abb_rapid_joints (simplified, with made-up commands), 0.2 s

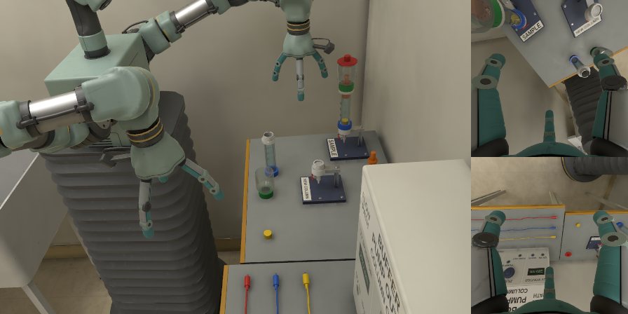R joints 19 119 -3 120 -89 101 111, 306 -437 317, 10 5 -99, 46 88 9, 142, tips 0 -82 147, 71 41 147, -71 41 147. L joints 113 20 -101 78 -105 112 -69, 548 94 269, 0 0 -100, 0 -100 0, 142, tips 0 82 147, 71 -41 147, -71 -41 147. Torso joints 434. Base. Camera 538 -1007 844, -15 79 -60, 99 10 -12
T_ROB_R: MoveAbsJ [18.5,118.9,-3.1,119.7,-89.1,101.1,110.9], v10, fine, tool0;
T_ROB_R: g_MoveTo 142.1;
T_ROB_R: Set_thumb [0.0,-81.8,146.7];
T_ROB_R: Set_index [70.7,40.8,146.7];
T_ROB_R: Set_middle [-70.7,40.8,146.7];
T_ROB_L: MoveAbsJ [112.5,19.9,-100.9,78.5,-105.1,111.6,-69.5], v10, fine, tool0;
T_ROB_L: g_MoveTo 142.1;
T_ROB_L: Set_thumb [0.0,82.0,146.6];
T_ROB_L: Set_index [71.1,-41.1,146.5];
T_ROB_L: Set_middle [-71.1,-41.1,146.5];
Set_torso [434.2];
Set_base [0.0,0.0,0.0];

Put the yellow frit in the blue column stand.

T_ROB_R: MoveAbsJ [28.7,114.6,-16.8,122.1,-91.8,99.3,113.1], v300, fine, tool0;
T_ROB_L: MoveAbsJ [112.5,19.9,-100.9,78.4,-105.1,111.6,-69.5], v10, fine, tool0;
